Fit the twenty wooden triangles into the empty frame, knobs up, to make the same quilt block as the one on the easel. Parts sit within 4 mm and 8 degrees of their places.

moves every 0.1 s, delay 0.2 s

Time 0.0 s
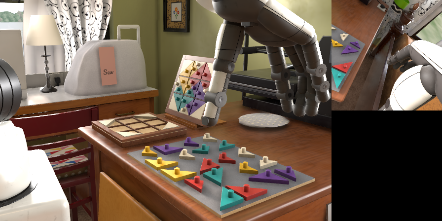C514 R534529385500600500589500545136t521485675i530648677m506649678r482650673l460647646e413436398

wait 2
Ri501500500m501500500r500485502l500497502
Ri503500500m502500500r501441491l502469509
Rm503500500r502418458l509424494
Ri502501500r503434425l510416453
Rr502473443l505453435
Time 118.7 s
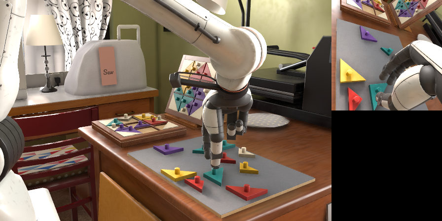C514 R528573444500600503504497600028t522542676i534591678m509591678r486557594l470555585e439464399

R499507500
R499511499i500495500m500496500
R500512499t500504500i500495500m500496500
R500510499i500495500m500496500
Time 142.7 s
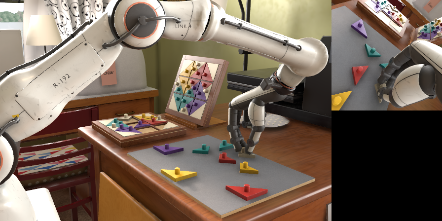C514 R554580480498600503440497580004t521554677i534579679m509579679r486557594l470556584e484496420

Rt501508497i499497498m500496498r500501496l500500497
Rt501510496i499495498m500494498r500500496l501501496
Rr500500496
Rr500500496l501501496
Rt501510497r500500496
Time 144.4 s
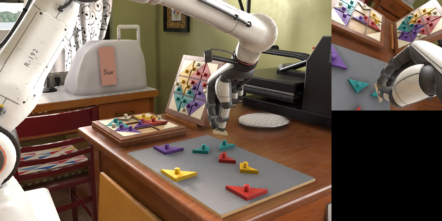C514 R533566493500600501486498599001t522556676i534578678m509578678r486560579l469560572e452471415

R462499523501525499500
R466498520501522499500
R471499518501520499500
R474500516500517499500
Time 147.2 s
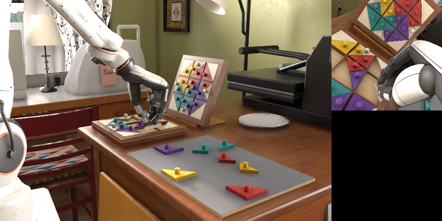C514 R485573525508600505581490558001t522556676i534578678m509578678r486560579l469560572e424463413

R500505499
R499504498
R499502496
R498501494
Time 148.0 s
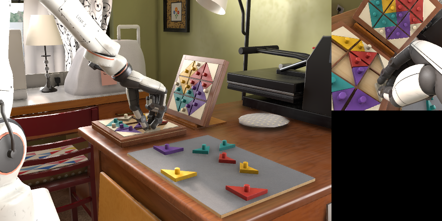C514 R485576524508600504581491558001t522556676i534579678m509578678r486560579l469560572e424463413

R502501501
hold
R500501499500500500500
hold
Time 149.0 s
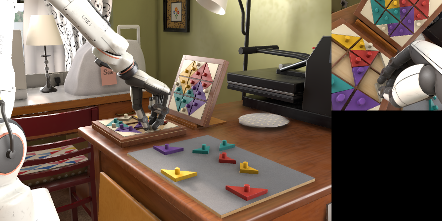C514 R485577524502600502581498558006t522555676i534582678m509582677r486559583l469558576e426464415

R500497498t500495500i499503500r500500503l501498504
R500492498t500499500l500500502
R500486499t500501500
R502482497r500499502
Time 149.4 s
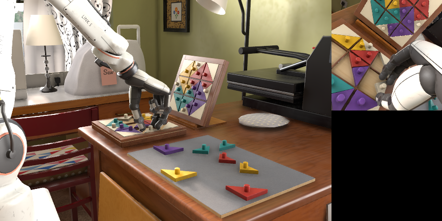C514 R485576524502600502581497558030t522540676i534592678m509591678r486558591l470555584e425464414

R505482494500501500500
R515485484500502500500
R525489473499504500500
R535494463499505500500
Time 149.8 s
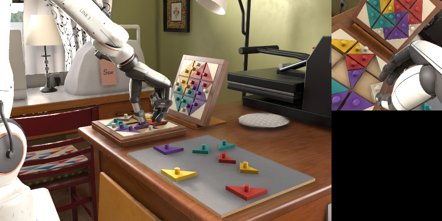C514 R487569523502600502582497557029t522541676i533592678m509591678r486557594l469556585e424463410

R540498458500505500500
R543500455500506500500
R544499453500506500500
R543500454500506499500
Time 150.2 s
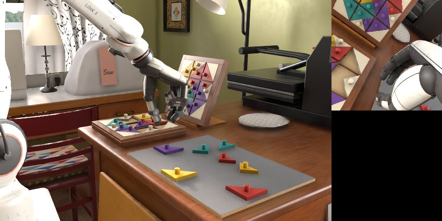C514 R503567506502600501586498551029t522541676i533592678m509591678r486557594l469556585e423462404

R543502454499506499500
R543506454499506499500
R542508456499506499500
R535509462499506499500
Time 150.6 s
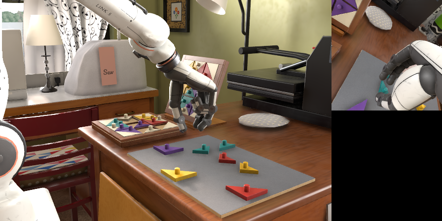C514 R522568487501600501590498544029t522541676i533592678m509591678r486557594l469556585e424462402

R528508470499504499500
R519507479499503499500
R510505489
R503502496
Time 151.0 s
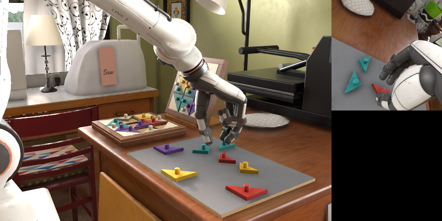C514 R536572471501600501593498537029t521541676i533592678m509591678r486557594l469556585e429462403

R500501499
hold
hold
hold
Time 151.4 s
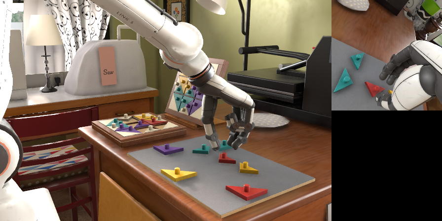C514 R538573470502600500593498536029t521541676i533592678m509591678r486557594l469556585e429462403

hold
R499504501t500503500i500496500m500496500
R498509503t500504500i500495500m500495500
R498512503i500495500m500495500
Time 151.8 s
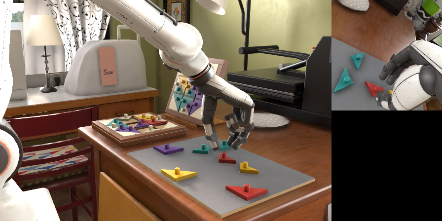C514 R538573470502600500593498536029t522541676i533591678m509591678r486557594l469556585e430462404

R499512501t500503500i500495500m500495500
R499510500t500503500i500495500m500495500
R499506499t500503501i500494500m500494500
R500502499t500503501i500494500m500494500
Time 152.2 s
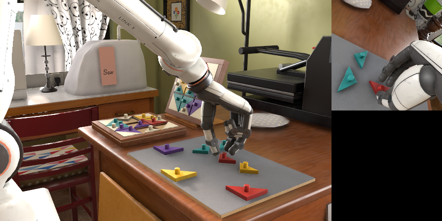C514 R538578471502600500593498536017t522546676i533585678m509584678r486557594l469556585e432463405

R500501499t499505500i500494500m500494500
Rt499506500i500494500m500494500
Rt500503499m500501500
Rt500505498i500499499m500500499r500500499
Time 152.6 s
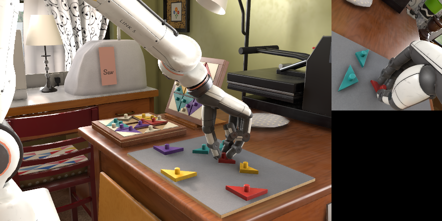C514 R538580471502600500593498536005t521550677i534577679m509576678r486557594l469556585e432463406

Rt501508497i499498498m500498498r500501496l501500497
Rt501510497i499496498m500496499r500500496l501501496
Rt501508498i499496498m500497499r500500496
R500498499t501509497i499495498r500500496l501501496
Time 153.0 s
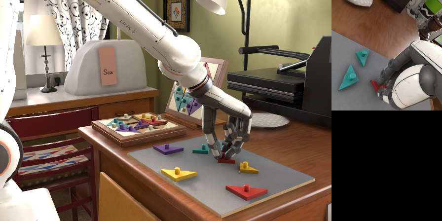C514 R538580471502600500593498536003t522552676i534577678m509576677r486557591l470556583e432463406

R500492499t501510497r500500496
R499483500r500501496l500501497
R497478502r500501496l500501497
R493477507
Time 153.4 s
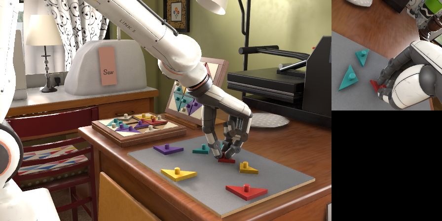C514 R538579471502600500593498536003t522552676i534577678m509575677r486557587l470557578e432463405

R485479517501500500500r499501496l500501497
R477482528
R470488536500501500500r499502498l500501497
R466494540
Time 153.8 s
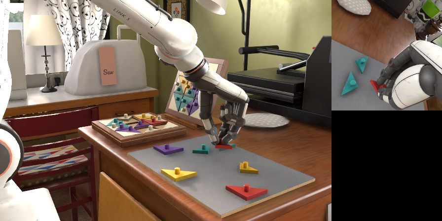C514 R533569477503600501593497536003t522552676i534577678m509575677r486558581l469559574e426462403

R464497542r500502499
R464499542
R464500542501500501500
R464500542
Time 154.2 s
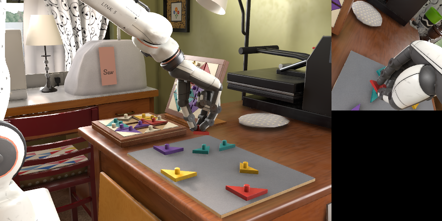C514 R518566495503600501594497535003t522552676i534577678m509575677r486560580l469559572e425462405

R465500542
R464502542500501501500
R464504541
R466505539501500500500
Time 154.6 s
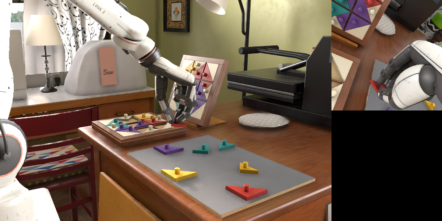C514 R503566513503600501594497534003t522552676i534577678m509575677r486561580l469559572e426463413

R472505533
R479505525
R488503514
R494502506501500501500
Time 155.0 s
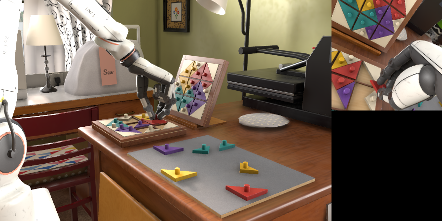C514 R489569530503600501594497534003t522552676i534577678m509575677r486561580l469559572e426466423

hold
hold
hold
R500500498501500501500
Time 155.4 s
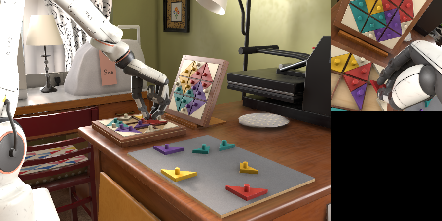C514 R486570533503600501594497533003t522552676i534577678m509575677r486561580l469559572e426466424

R500503498503500502500
R501504497505500503500
R501505496505501503500
R501505496505501503500
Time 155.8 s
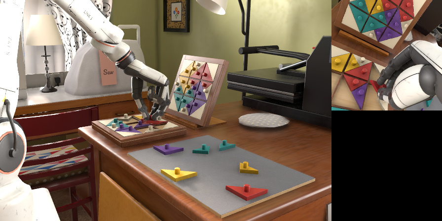C514 R486571533501600504594498533003t522552676i534577678m509575677r486561580l469559572e427466423

R500505497504500502500
R501505498503500501500
R500504499
R500505498
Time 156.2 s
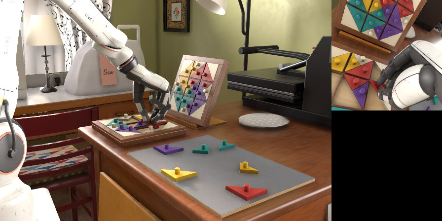C514 R487573532497599510594499533003t522552676i534577678m509575677r486561580l469559572e427465421

R501504498
R503502497
R504499496
R504499496
